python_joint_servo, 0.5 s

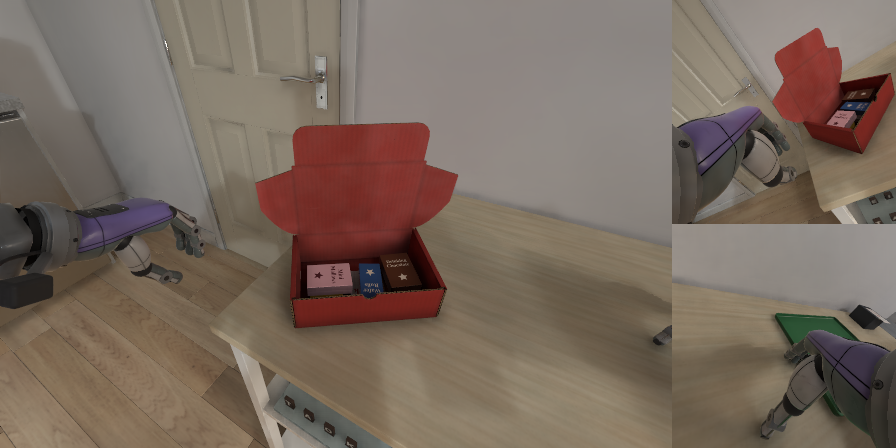R joints 72 68 -39 89 36 -75 85, 561 -516 777, 15 5 -99, 43 -90 2, 96, tips 15 -11 123, 21 103 125, 4 105 126, -12 105 121. L joints 34 61 16 137 62 -68 23, 470 260 913, 28 -15 -95, -91 27 -31, 26, tips 15 -26 125, 21 -67 125, 4 -67 125, -12 -68 121. Torso joints 302. Base. Camera 205 12 1198, 80 11 -60, 13 -99 0
right.servo_j([1.257, 1.184, -0.688, 1.549, 0.634, -1.311, 1.487])
right.gripper.move(0.096)
right.move_thumb(0.015, -0.011, 0.123)
right.move_index(0.021, 0.103, 0.125)
right.move_middle(0.004, 0.105, 0.126)
right.move_ring(-0.012, 0.105, 0.121)
left.servo_j([0.587, 1.067, 0.277, 2.390, 1.075, -1.186, 0.396])
left.gripper.move(0.026)
left.move_thumb(0.015, -0.026, 0.125)
left.move_index(0.021, -0.067, 0.125)
left.move_middle(0.004, -0.067, 0.125)
left.move_ring(-0.012, -0.068, 0.121)
torso.move(0.302)
base.move(0.000, 0.000, 0.000)

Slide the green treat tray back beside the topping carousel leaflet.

right.servo_j([1.382, 1.093, -0.680, 1.199, 0.591, -1.285, 1.407])
right.move_index(0.021, 0.105, 0.125)
right.move_middle(0.004, 0.105, 0.125)
right.move_ring(-0.013, 0.106, 0.121)
left.servo_j([0.588, 1.068, 0.277, 2.391, 1.077, -1.187, 0.397])
left.move_thumb(0.016, -0.025, 0.124)
